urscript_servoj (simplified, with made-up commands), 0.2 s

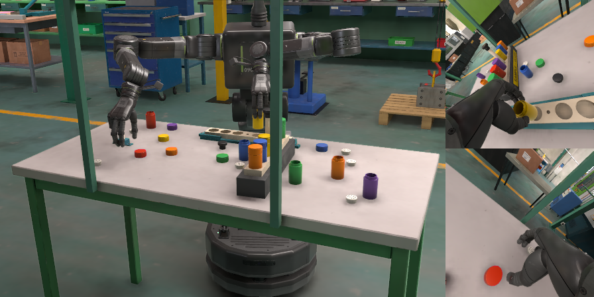R joints 107 65 -108 91 65 -56 55, 582 -425 75, 0 0 -100, 95 -32 0, 67, tips 15 6 124, 24 88 125, 7 88 126, -10 40 66, -21 39 60. L joints 107 19 -97 126 61 -94 110, 396 4 112, 0 0 -100, -100 -4 0, 31, tips 15 -22 124, 24 -68 126, 6 -69 125, -10 -43 56, -22 -42 51. Torso joints 219. Base. Camera 2219 76 632, -94 -10 -34, -10 99 -3
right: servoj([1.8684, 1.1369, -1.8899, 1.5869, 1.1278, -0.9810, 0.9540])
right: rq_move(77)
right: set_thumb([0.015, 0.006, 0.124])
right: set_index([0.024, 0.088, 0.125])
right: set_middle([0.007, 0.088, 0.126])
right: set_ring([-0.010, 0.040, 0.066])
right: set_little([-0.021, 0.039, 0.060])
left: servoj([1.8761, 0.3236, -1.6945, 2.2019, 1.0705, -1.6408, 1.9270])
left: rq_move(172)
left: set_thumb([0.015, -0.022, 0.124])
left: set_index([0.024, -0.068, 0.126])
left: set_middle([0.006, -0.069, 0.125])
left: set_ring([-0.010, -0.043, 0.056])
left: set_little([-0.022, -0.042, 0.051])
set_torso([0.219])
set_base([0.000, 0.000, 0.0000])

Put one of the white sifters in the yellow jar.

right: servoj([1.8306, 1.1046, -1.8802, 1.3760, 1.2346, -0.8924, 0.7540])
right: rq_move(76)
left: servoj([1.8547, 0.1916, -1.6824, 2.1425, 1.0755, -1.6807, 1.9886])
left: rq_move(212)
left: set_thumb([0.017, -0.042, 0.119])
left: set_index([0.022, -0.057, 0.123])
left: set_middle([0.006, -0.059, 0.122])
left: set_ring([-0.010, -0.044, 0.056])
left: set_little([-0.021, -0.041, 0.051])
set_base([0.000, 0.000, -0.0001])
